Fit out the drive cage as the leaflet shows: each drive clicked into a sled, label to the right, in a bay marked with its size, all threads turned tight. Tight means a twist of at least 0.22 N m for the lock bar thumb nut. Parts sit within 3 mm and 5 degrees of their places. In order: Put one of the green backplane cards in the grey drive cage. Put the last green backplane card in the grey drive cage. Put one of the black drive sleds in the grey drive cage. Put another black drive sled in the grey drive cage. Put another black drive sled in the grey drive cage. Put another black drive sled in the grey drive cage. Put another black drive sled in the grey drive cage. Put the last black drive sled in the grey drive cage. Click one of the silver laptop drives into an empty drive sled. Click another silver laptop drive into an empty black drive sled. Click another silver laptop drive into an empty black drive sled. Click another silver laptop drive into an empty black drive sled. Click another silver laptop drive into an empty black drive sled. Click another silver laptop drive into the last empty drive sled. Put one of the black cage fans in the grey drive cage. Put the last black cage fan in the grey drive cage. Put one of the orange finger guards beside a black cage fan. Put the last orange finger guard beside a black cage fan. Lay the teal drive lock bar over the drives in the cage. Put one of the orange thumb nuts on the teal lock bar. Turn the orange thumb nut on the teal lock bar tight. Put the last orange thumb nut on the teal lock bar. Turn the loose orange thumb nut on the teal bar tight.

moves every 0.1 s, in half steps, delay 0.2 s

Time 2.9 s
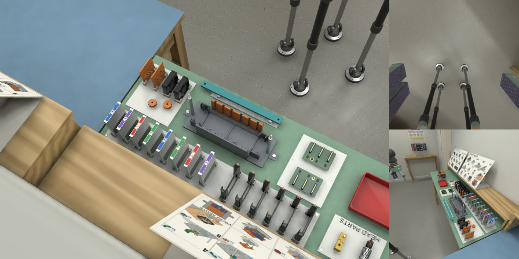C566 R650746416500600500403500474120e718710470

hold
B502499497
B507497488
B515493475
B523489463
B529486453
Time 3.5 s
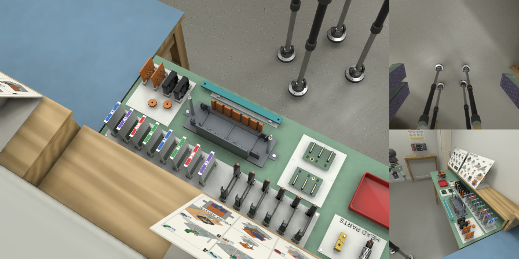C566 R647745413500600500403500476120e716710467

B534484444
B538482437
B542479431
B543478428
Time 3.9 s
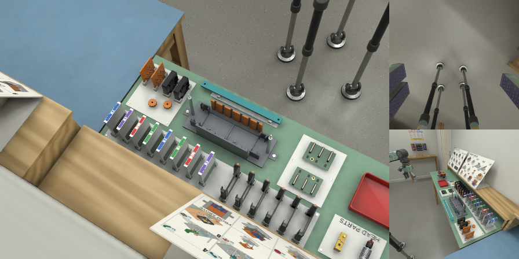C566 R623746396500600500400500491120e702710442

B544477425
B542478428
B541479431
B539480434
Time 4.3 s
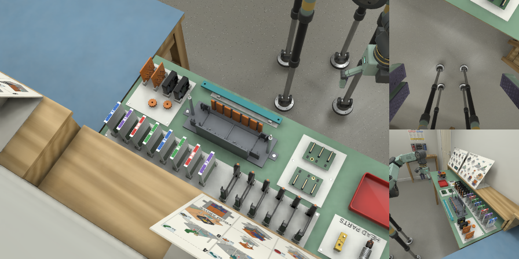C566 R584746379500600500401500514120e671710406

B535483442
B530485449
B524489460
B517492471
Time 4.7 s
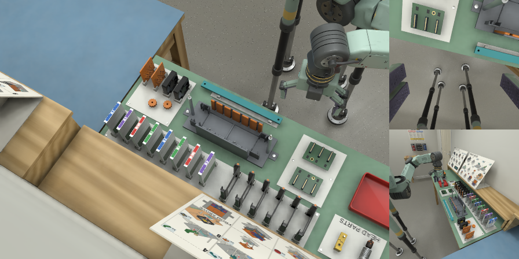C566 R547746371500600500405500532120e637710380

B510496483
hold
hold
hold
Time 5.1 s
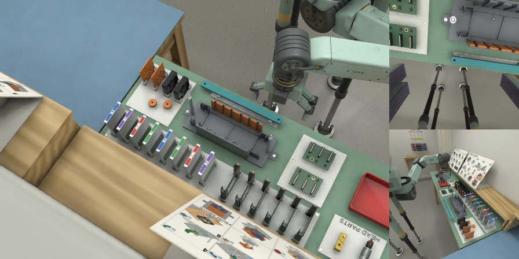C566 R533746370500600500408500540120e620710371

hold
hold
R506500484500500500460
R513502465500502500460e513492513
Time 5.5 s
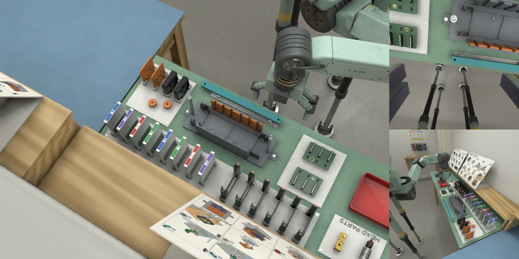C566 R533746370500600500408500539120e620710371

R522504440500504500460e522488522
R531504420500506500463e518504512
R533506409500508500500e515502512
R533510409500508500500e511492512
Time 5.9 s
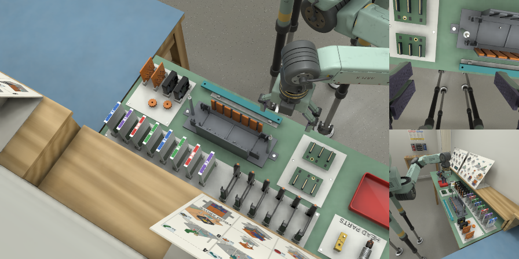C566 R537746360500600500409500541103e622709373

R530528415497508499500e509510503
R527550422497510499500e510532493
R523570437498510501500e511544491
R519582449498508501500
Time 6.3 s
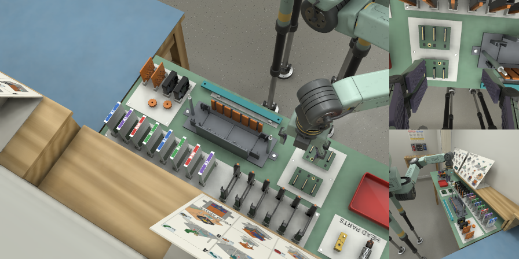C566 R544751341500600501412500547078e625711374

R516582458497506499500
R511572466497504499500
R506556479
R503536493
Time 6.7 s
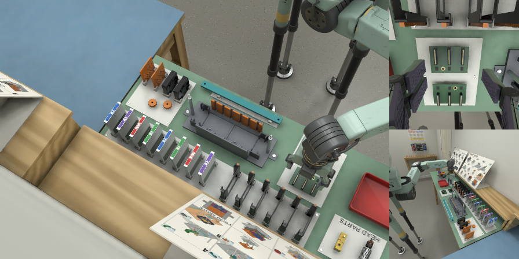C566 R548768330500600500415500552078e627721372

R500520500
R500506500500500500500
hold
hold
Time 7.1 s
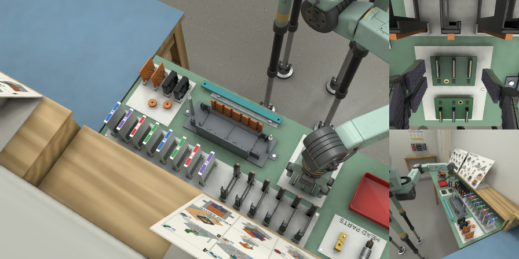C566 R549775329500600500415500552078e628725372

R500510500
R500522500
R500526500
R500522500
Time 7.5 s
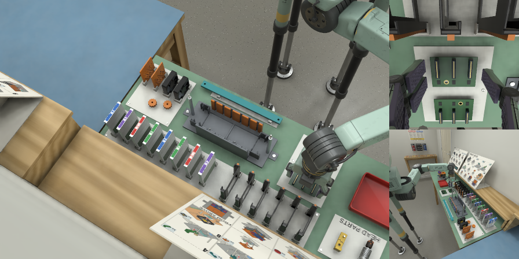C566 R549776329500600500415500552078e628726372

R500512500
hold
hold
R500500500500500500460
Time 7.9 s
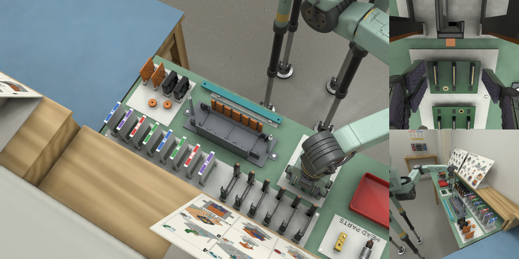C566 R549780329500600500415500552078e628728372

R500500500500500500460
R500500500500500500460
R500500500500500500460
R500500500500500500460
R500500500500500500460
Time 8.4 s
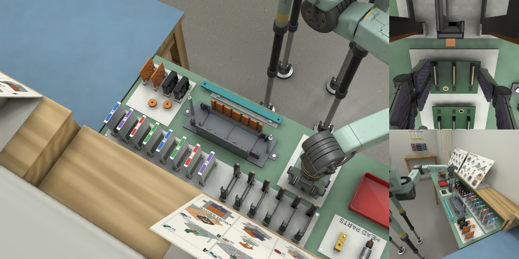C566 R549780329500600500415500552061e628728372

R500500500500500500490
R500500500500500500490
R500500500500500500490
hold
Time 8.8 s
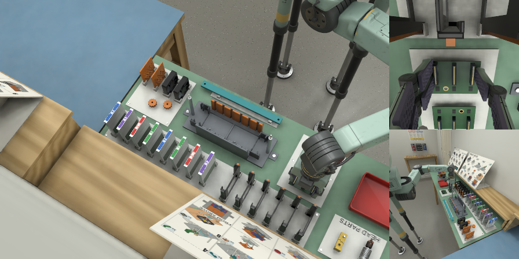C566 R549780329500600500415500552057e628728372

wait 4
R499482503
R494460506500494500500
R482440517500468500500
R472432526500440500500
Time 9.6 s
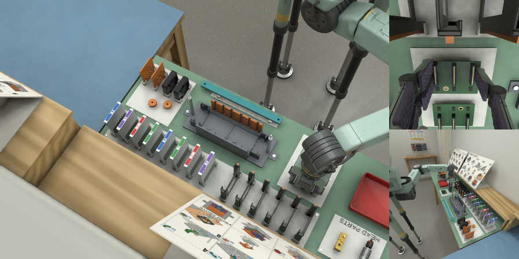C566 R549777329500600500415500552057e628727372

R469432530500426500500
R471440529500426500500
R473446528503426501500
R474448527503424501500
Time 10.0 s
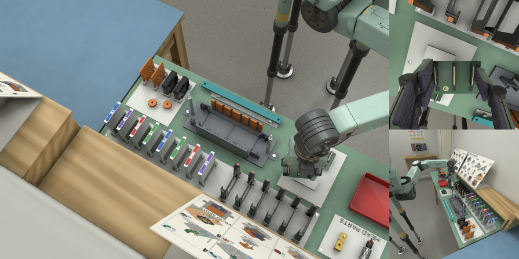C566 R543763335500600499401500510057e625717372

R475450524500424500500
R475454524500426500500e482464505
R472460526500424500500e481474501
R473470528500426500500e481490493
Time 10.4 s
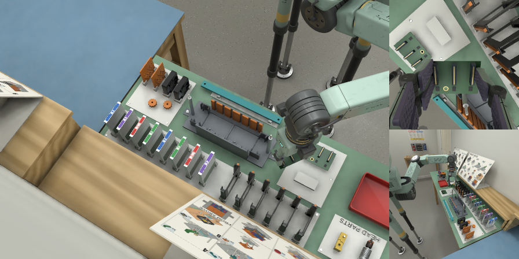C566 R537752340500600500411500454057e621705373

R469478530500426500500e481488493
R466486532500426500500e478494488
R462492537500426500500e476498485
R460498541501424502500e474498486
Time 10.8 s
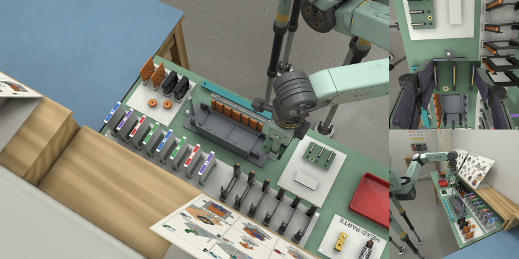C566 R531746346500600499449500414057e616701373

R460498541501424502500e472502483
R461498538500426500500e469500482
R462506537500426500500e469502482
R466516535500426500500e472512480
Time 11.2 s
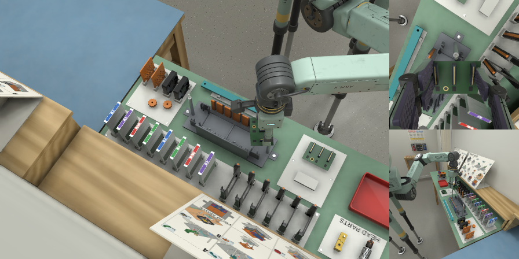C566 R522745355500600500504500400057e610701369

R471536529500424500500e476514482
R475556524500426500500e483520482
R478568522501428502500e485526481
R478570522501434502500e486534478
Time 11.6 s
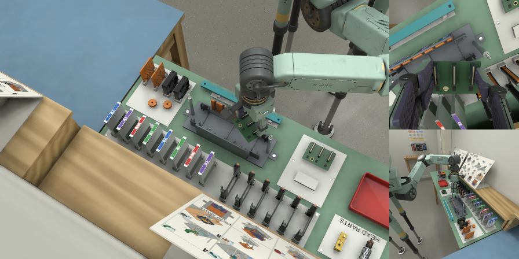C566 R515751362501600499558499418057e604702365

R486562514500458500500e487542477
R491556508498482501500e492542481
R498552504
R499550503
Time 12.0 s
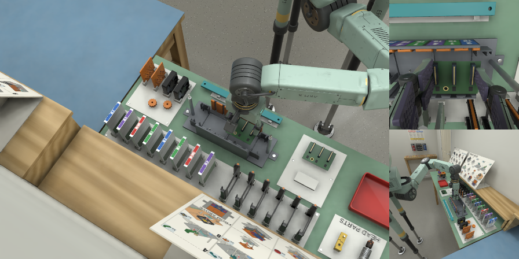C566 R511765366501600500585499447057e600709361

R500546500
R500538500
R500520500
hold
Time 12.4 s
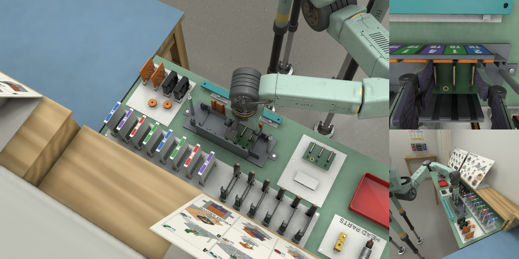C566 R510776366500600500585500448057e600715358

hold
hold
R502506499
R502514499
R500518500
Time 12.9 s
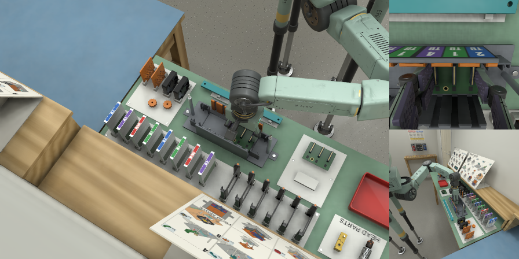C566 R510778366500600499585500448057e600716358

R500516500
R500510500
hold
hold
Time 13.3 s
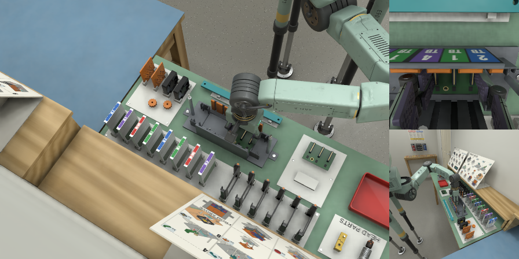C566 R510781366500600500585500448057e600718358

R500502500502500499510
R500502500500500500509
hold
R500502500499500498500
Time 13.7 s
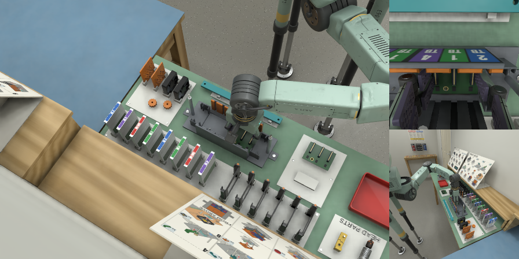C566 R510781366500600501585500448060e601718358

R500500500
hold
hold
R500482500
R500460500
